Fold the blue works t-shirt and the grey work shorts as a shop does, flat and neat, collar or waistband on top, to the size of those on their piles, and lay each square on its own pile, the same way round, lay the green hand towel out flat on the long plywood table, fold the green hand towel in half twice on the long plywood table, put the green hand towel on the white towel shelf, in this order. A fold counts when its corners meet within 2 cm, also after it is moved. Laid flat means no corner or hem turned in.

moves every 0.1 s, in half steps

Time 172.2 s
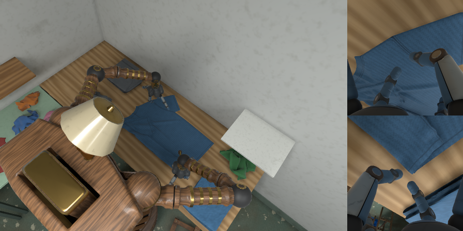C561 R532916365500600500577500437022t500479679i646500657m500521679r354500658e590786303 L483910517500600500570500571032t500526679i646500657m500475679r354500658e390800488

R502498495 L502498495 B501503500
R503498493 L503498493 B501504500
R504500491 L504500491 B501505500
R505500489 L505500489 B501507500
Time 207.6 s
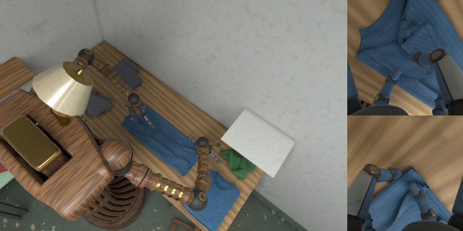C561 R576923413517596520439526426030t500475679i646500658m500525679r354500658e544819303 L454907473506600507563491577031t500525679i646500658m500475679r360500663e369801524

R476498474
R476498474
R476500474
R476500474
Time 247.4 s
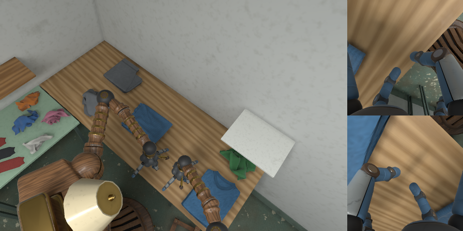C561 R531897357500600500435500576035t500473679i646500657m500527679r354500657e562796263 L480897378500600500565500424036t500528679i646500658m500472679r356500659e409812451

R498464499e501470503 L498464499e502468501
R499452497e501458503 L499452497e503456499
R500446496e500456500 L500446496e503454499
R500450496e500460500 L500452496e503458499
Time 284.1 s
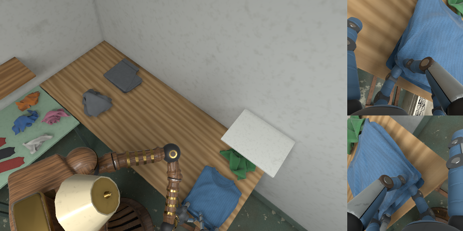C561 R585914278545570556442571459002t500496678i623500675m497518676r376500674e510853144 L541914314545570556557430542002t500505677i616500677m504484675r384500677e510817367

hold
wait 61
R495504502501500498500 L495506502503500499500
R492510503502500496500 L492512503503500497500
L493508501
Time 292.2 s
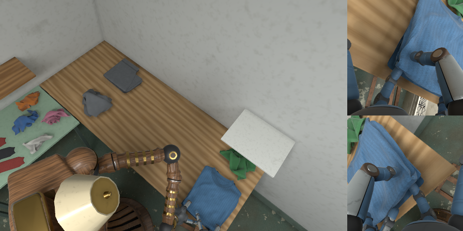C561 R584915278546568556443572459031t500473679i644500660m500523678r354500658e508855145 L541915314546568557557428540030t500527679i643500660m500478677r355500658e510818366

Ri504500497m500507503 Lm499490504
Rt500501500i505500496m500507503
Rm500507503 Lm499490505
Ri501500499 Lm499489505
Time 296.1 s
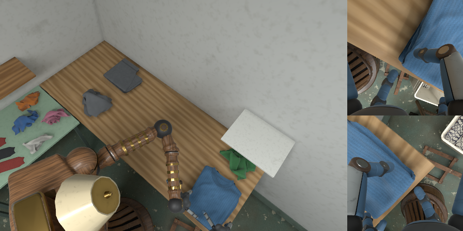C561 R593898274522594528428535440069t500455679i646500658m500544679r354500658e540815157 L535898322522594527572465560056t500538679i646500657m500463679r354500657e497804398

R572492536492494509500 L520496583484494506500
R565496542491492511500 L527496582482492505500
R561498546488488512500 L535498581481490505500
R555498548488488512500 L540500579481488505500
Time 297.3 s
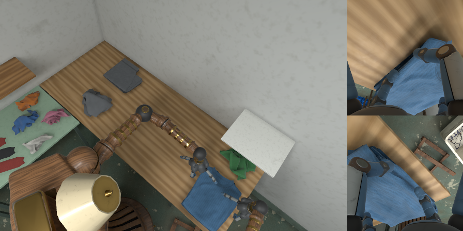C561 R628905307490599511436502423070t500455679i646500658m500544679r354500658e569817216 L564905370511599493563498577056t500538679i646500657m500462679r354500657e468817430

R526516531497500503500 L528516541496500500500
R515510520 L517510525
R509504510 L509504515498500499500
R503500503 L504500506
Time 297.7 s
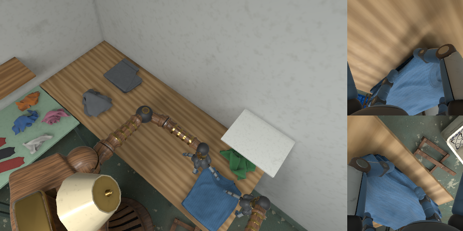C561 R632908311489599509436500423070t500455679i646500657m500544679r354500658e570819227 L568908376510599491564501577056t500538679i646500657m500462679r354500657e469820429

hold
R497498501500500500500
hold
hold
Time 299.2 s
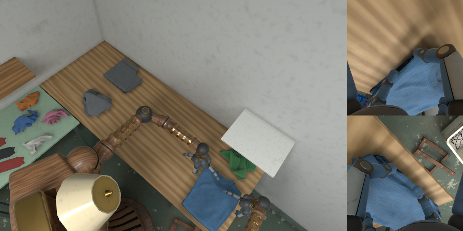C561 R632908311489599509436500423055t500463679i646500657m500538679r354500658e570819227 L568908376510599491563500577056t500538679i646500657m500462679r354500657e468820429

R496508494502500501500t500507497i498500502m500489496r501500501 L497506503
R495514491501500503500t500501500i500500499m500499500r500500499 L495510502
R493518490501500503500t500503499i499500500m500496499r501500500 L496512500
R491518492t500513495i496500503m500482493r503500502 L496512500
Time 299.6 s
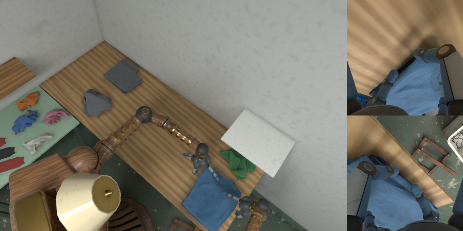C561 R631912309487599510436500423041t500469677i644500658m500530677r359500662e570821226 L567911376510599491563500577056t500538679i646500657m500462679r354500657e468821429

R491518492504500502500t500499500i501500499m500501500r497500497 L496512500
R489518491503500503500t500506498i499500502m500491496r496500497 L499514497
R488518493t500493504i503500498m500510505 L502514496
R485518494502500501500m500507504r495500496 L502514495
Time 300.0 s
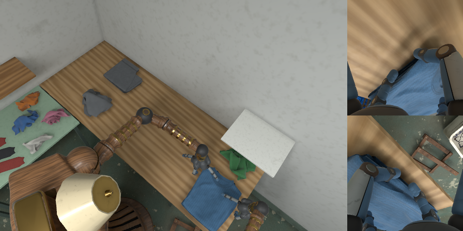C561 R629916307485598512436500423035t500472677i645500658m500527677r357500660e569824223 L568914376510599491563501577056t500538679i646500657m500462679r354500657e469823429

R482516496r497500497 L506512492
R481514498r498500498 L507512488
R482512501r497500497 L509510489
R483508504 L512508488
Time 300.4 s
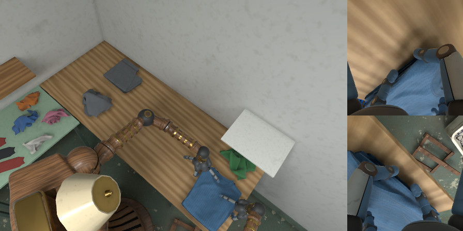C561 R626920307485598512436500423044t500468679i646500657m500532679r357500660e569826221 L570917373510599491563500577056t500538679i646500657m500462679r354500657e471825427

R484502506 L513504486
R485500509 L514502484
R487498510 L515500487
R489496510 L512498488
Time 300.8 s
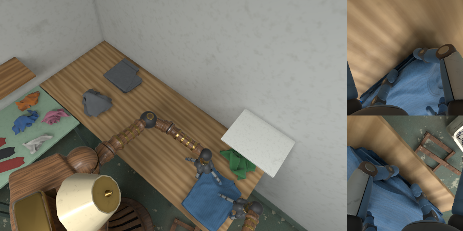C561 R623921308485598512436500423044t500468679i646500657m500532679r357500660e569827220 L574918370510599491563501577056t500538679i646500657m500462679r354500657e475825423

R490494509 L510498491
R492494508 L507498494
L502498495
hold
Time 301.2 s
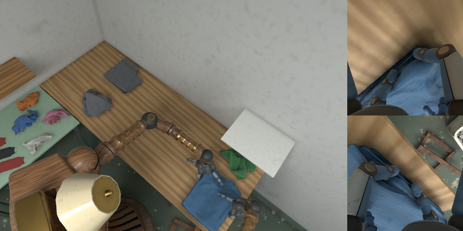C561 R622920309485598512436500423044t500468679i646500657m501532679r357500660e569826221 L575918369510599491563500578056t500538679i646500657m500463679r354500657e477825422

hold
Rm499500500 L498498499
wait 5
Rm499500499
Lt500501500
R498496499 L495498502m500499499
R502494496 L488496508
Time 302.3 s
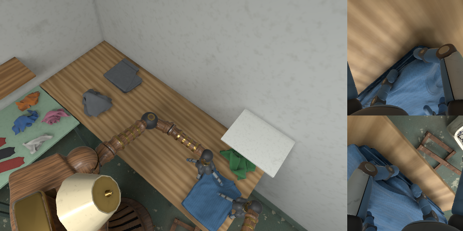C561 R623920309485598512436500423044t500468679i646500657m499532678r357500660e569826221 L575918369510599491563500577056t500538679i646500657m500463678r354500657e477825422

R507486488m500500501 L478490516m500499500
R513478481 L465482526t500499500
R508460473500500496500 L451468533502502501500
R496438463501500492500 L441448535503504503500m500501500
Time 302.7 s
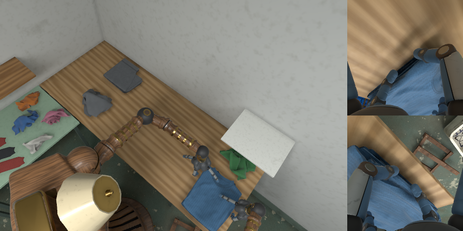C561 R625914304487598512436502423044t500468679i646500657m499532679r357500660e569823217 L567912375510599492564500577056t500538679i646500657m500462679r354500657e470822428

R480424456500500489500 L434434532503506503500
R463422455500502489500 L429432528503508503500
R451428457500502489500 L428436530505512504500
R442438457501500487500 L425444532504514506500
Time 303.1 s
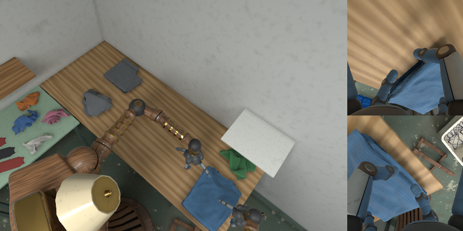C561 R617897294497599513436509424044t500468679i646500657m499532679r357500660e565812199 L551898381508600495570498572055t500537679i646500657m500462679r354500657e458812437

R442452464500500489500 L428456530502514505500
R449464471501500492500 L439468525503512503500
R461476480501500494500 L454478521501510503500
R475486487 L470486513501506503500
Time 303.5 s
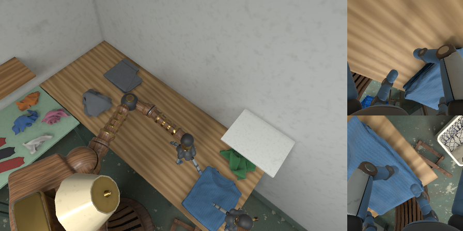C561 R607890288505599514437514424044t500468679i646500657m499532679r357500660e560804185 L539892386506600496575498566055t500537679i646500657m500462679r354500657e447806443

R487492494500500500500 L483494508
hold
hold
R496498500
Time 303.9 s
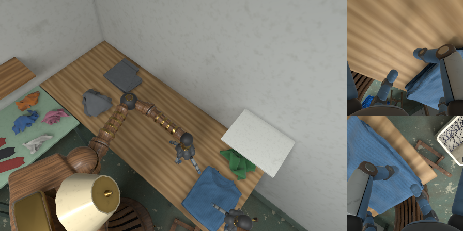C561 R607890288505599514437514424044t500468679i646500657m499532679r357500660e559804184 L538892387505600496576499565055t500537679i646500657m500462679r354500657e445806443

hold
B501503502
B502510509
B503519519
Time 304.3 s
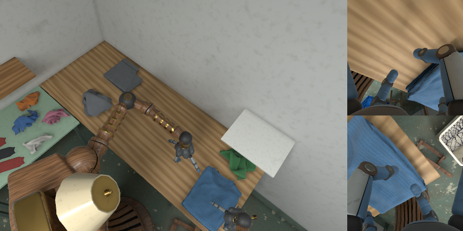C561 R606890293504599515438514423044t500468679i646500657m499532679r357500660e560804187 L535891391505600497574498567055t500537679i646500657m500462679r354500657e443805445

B504529529
B505539538
B505547546
B506553552
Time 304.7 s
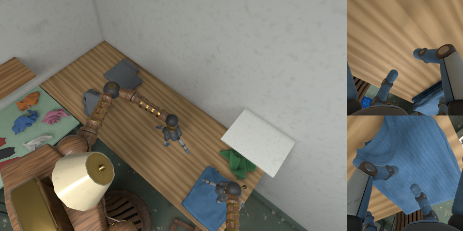C561 R595890336502599515449514415044t500468679i646500657m499532679r357500660e563804220 L512892424506600497565499576055t500537679i646500657m500462679r354500657e417806463

B506558557
B506562562
B506565565
B507566566
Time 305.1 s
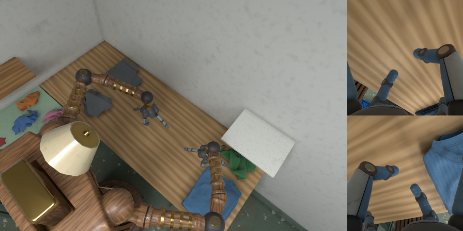C561 R568890395499599515466514407044t500468679i646500657m499532679r357500660e559804274 L471892466506600498550499587055t500537679i646500657m500462679r354500657e371805486

B507566565
B506563563
B506559559
B506554554
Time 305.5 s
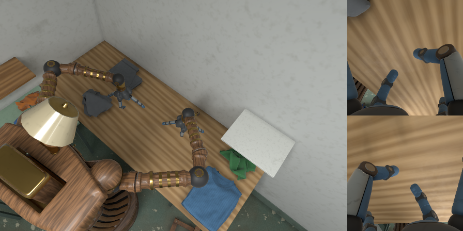C561 R531890448497599514484513402044t500468679i646500657m499532679r357500660e545804328 L422892499507600499532499595055t500537679i646500657m500462679r354500657e319805499

B506548548
B505540540
B504531531
B503521522
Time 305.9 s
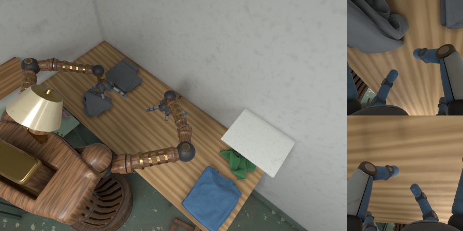C561 R504890476496599513495513401044t500468679i646500657m499532679r357500660e531804362 L390892514507600500521499598055t500537679i646500657m500462679r354500657e285806503

B502511513
hold
hold
hold
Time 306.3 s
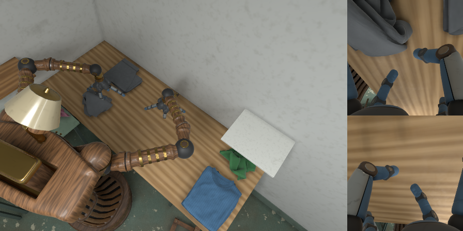C561 R502890478495599514497514401044t500468679i646500657m499532679r357500660e528804367 L387891514507600500520499598055t500537679i646500657m500462679r354500657e279806503

hold
hold
hold
hold
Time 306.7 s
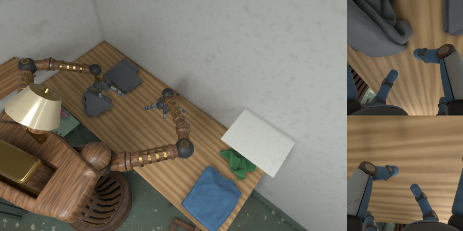C561 R502890479495599514497514401044t500468679i646500657m499532679r357500660e528804368 L387892515507600500520499598055t500537679i646500657m500462679r354500657e279806503

L499498497
hold
hold
L496498505500502500500
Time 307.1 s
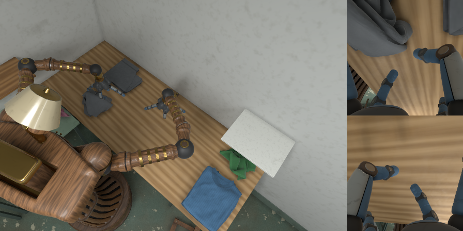C561 R502890478495599514497514401044t500468679i646500657m499532679r357500660e528804368 L387891515507600500520499598055t500537679i646500657m500462679r354500657e279806503

L492496509500506500500
L487494520500512500500
L482494531501518503500
L477492542501524503500
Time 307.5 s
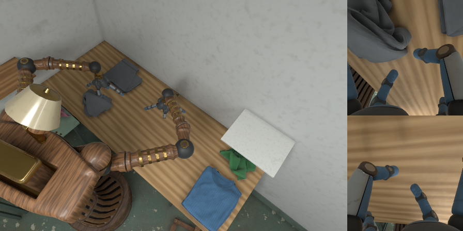C561 R502890478495599514497514401044t500468679i646500657m499532679r357500660e528804367 L384891520505600500531499595055t500537679i646500657m500462679r354500657e278805503

L472490549501528503500
L470488554501530503500
L470488554501530503500
L470488554503530503500
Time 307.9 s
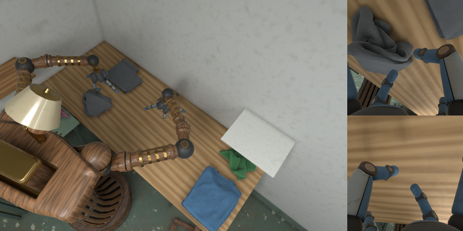C561 R502890479495599514497514401044t500468679i646500657m499532679r357500660e528804367 L378888533503600499552499585055t500537679i646500657m500462679r354500657e276804502

L471488555503530503500
L472490553501530503500
L471490551501528503500
L476490544504524502500
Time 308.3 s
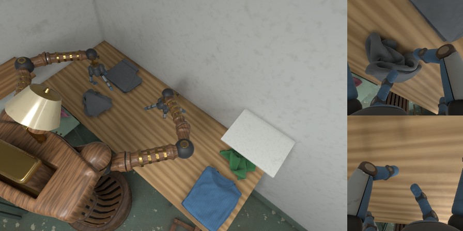C561 R502890479495599514497514401044t500468679i646500657m499532679r357500660e528804367 L371886545501600499570500571055t500537679i646500657m500462679r354500657e276803502

L480492535504520502500
L486494522502514501500
L493496512
L496498505502502501500
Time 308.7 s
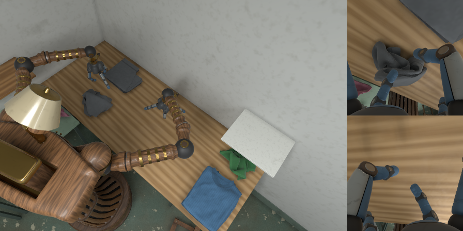C561 R502890479495599514497514401044t500468679i646500657m499532679r357500660e528804367 L369885550501600500576500565055t500537679i646500657m500462679r354500657e276802502

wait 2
L499498497500500500500
hold
Lt500494500m500505500
L496500498500498500500t500489500m500510500
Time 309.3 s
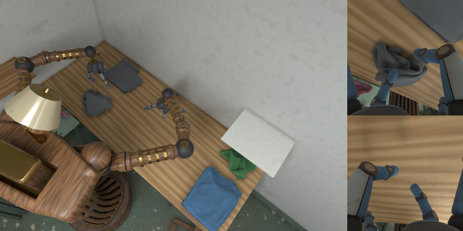C561 R502890479495599514497514401044t500468679i646500657m499532679r357500660e528804367 L369885550500600500577500564053t500536679i646500657m500463679r354500657e276802502

L495502498500494500500t500489500m500511500
L493506497500492500500t500496498i499500501m500506498r501500501
L490508498500490500500t500487493i495500505m500519490r504500504
L487510499500488500500t500499500i501500500m500503500r499500500
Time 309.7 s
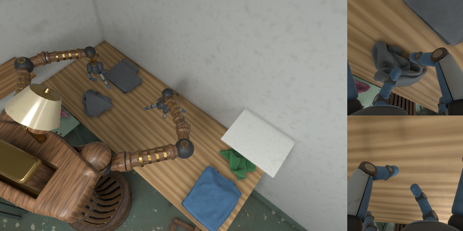C561 R502890479495599514497514401044t500468679i646500657m499532679r357500660e528804367 L368887549500600500573500569027t500524676i645500659m500477676r355500658e275803502

L487514499500486500500t500493498i498500502m500509497r502500502
L488514497500484500500t500487493i496500503m500519489r506500505
L488514497500484500500t500504502i502500498m500495503r499500499
L487516499500484500500t500503502i502500498m500498502r500500499
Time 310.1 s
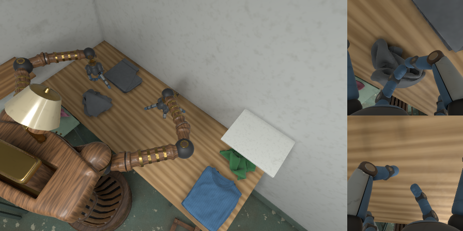C561 R502890479495599514497514401044t500468679i646500657m499532679r357500660e528804367 L365890549500600500564500577004t500514673i642500661m500490670r358500661e274804501

L487518499500486500500t500511506i504500496m500485509r496500496
L490518498501486498500
L490520498501484498500
L490522498500484500500
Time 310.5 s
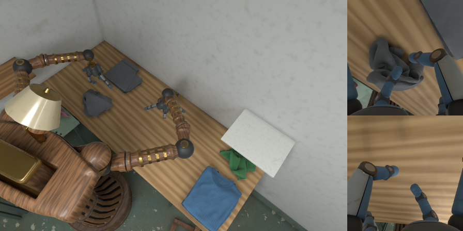C561 R502890479495599514497514401044t500468679i646500657m499532679r357500660e528804367 L363895549500600500554500584029t500525679i646500657m500476679r355500658e272806500

L492526499500486500500
L494528499500486500500
L491530500500484500500
L493532501502484501500
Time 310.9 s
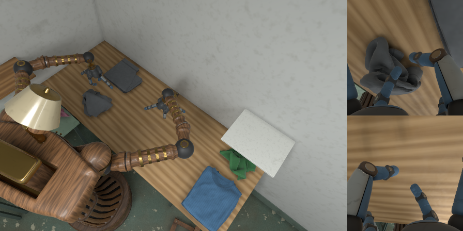C561 R502890479495599514497514401044t500468679i646500657m499532679r357500660e528804367 L362901549500600499544500590030t500525679i646500657m500476679r355500658e271810500

L494536499502486501500
L496538500500488500500
L496540500500490500500
L496542498500490500500
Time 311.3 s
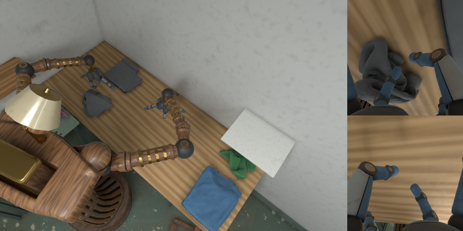C561 R502890479495599514497514401044t500468679i646500657m499532679r357500660e528804367 L361910550500600500535501594030t500525679i646500657m500476679r355500658e272814500

L497544492501492498500
L495542487501492498500e503532499
L492534479e497528497
L489526469502498501500e488524493
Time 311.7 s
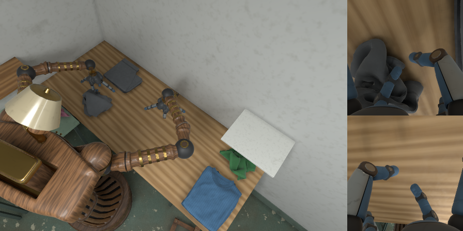C561 R502890479495599514497514401044t500468679i646500657m499532679r357500660e528804367 L360920547500600499530501596030t500525679i646500657m500476679r355500658e271820500

L486518463e485512494
L486512461500500500500
L489512469
L492520483m500499500
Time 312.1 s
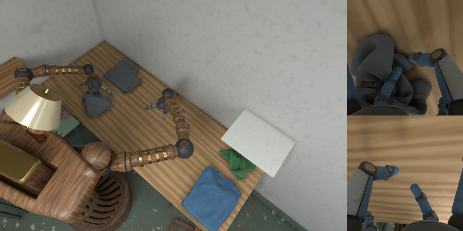C561 R502890478495599514497514401044t500468679i646500657m499532679r357500660e528804367 L358923540500600500529500596029t500525679i646500657m500476679r355500658e267822498

L497522492
L499516497m500498500
L498508499
hold
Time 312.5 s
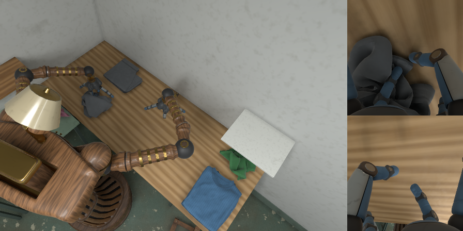C561 R502890478495599514497514401044t500468679i646500657m499532679r357500660e528804368 L357927539500600500529501596029t500525679i646500657m500477678r355500658e267824498

Lm500497502
hold
Lm500496502
Lm500496502
hold
Lm500495502
Lm500495503
hold
Lm501494503
Lt500495500m500503501
L498504499
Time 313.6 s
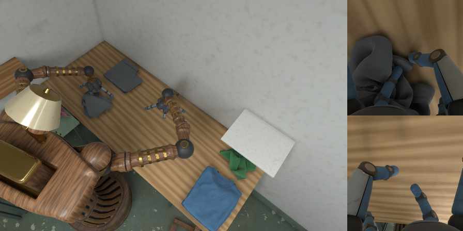C561 R502890478495599514497514401044t500468679i646500657m499532679r357500660e528804368 L357927539500600499529501596025t500522679i646500657m500478679r355500658e267824498

Lt500495500m500504500
Lt500495500m500504500
Lt500495500m500504501
Lt500495500
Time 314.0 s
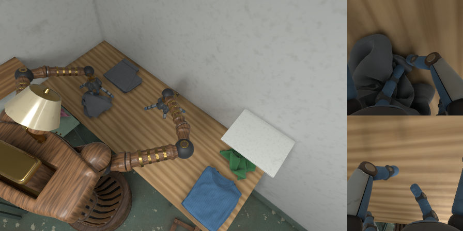C561 R502890478495599514497514401044t500468679i646500657m499532679r357500660e528804368 L357927539500600499529501596013t500516679i646500657m500483678r355500658e267824498

Lt500495500m500497501
Lt500495500
Lt500495500
Lt500495500
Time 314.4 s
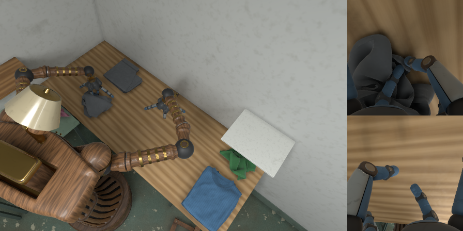C561 R502890479495599514497514401044t500468679i646500657m499532679r357500660e528804368 L357927539500600499529501596008t500510679i646500657m500483678r355500658e267824498

Lt500494500
Lt500494499
Lt500493500
Lt500488493i497500503m500514493r502500502
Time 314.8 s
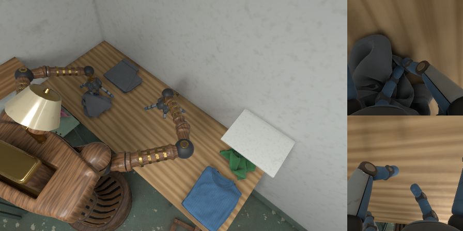C561 R502890478495599514497514401044t500468679i646500657m499532679r357500660e528804368 L357927540500600500529500596003t500504680i646500657m499482678r355500658e267824498

Lt500478483i495500505m500530480r505500504
Lt500471475i492500506m501541469r508500506
Li492500506r508500506
Lt500471477i492500506r508500506
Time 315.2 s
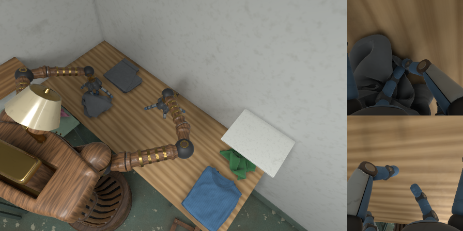C561 R502890479495599514497514401044t500468679i646500657m499532679r357500660e528804368 L357927539500600500529501596000t500504678i637500664m499485676r363500664e267824498

Li492500505m501538471r508500505
Li492500505r508500505
Li492500505r508500505
L500502500i492500505r506500504
